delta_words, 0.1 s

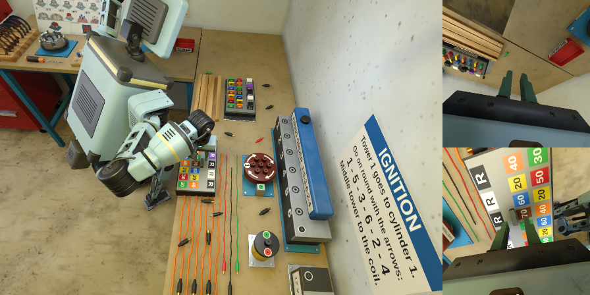R -32 824 539, -1 100 -1, -100 -1 4, 32. L -186 649 1197, 42 90 10, -24 0 97, 18. Base. Camera 912, 5 81 58, 100 -6 0

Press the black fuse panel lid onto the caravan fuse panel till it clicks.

R right 1 down 6 near 2 L right 0
